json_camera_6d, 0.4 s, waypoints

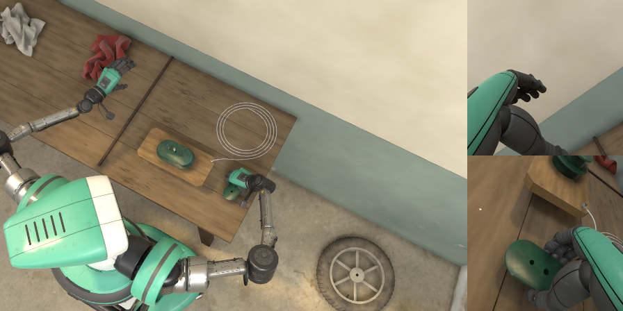R 8 130 1809, -7 39 92, -78 -59 19, 47, tips 15 15 124, 21 78 125, 4 76 125, -12 79 122, -28 78 109. L -411 -316 1762, 44 -34 83, -41 74 53, 89, tips 15 5 124, 21 -99 125, 4 -98 125, -13 -99 122, -28 -99 105. Base. Camera 1776, 3 -34 -94
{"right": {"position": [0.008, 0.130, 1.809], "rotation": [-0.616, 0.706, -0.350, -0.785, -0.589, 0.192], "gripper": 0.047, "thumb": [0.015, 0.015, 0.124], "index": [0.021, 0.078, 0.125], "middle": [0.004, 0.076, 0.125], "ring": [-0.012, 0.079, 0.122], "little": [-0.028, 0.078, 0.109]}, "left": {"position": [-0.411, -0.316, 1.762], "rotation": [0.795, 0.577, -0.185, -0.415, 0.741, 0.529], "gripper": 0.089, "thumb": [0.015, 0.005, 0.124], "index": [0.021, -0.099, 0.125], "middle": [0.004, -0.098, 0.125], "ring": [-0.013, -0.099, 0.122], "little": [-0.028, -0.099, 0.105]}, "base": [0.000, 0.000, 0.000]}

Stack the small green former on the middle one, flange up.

{"right": {"position": [0.000, 0.059, 1.708], "rotation": [-0.781, 0.595, -0.190, -0.587, -0.803, -0.099], "gripper": 0.032, "thumb": [0.015, 0.029, 0.122], "index": [0.021, 0.070, 0.124], "middle": [0.004, 0.072, 0.124], "ring": [-0.012, 0.078, 0.122], "little": [-0.027, 0.078, 0.110]}, "left": {"position": [-0.411, -0.316, 1.761], "rotation": [0.796, 0.577, -0.184, -0.414, 0.740, 0.529], "gripper": 0.089, "thumb": [0.015, 0.006, 0.124], "index": [0.021, -0.098, 0.125], "middle": [0.004, -0.098, 0.125], "ring": [-0.013, -0.099, 0.122], "little": [-0.028, -0.100, 0.105]}, "base": [0.000, 0.000, -0.001]}
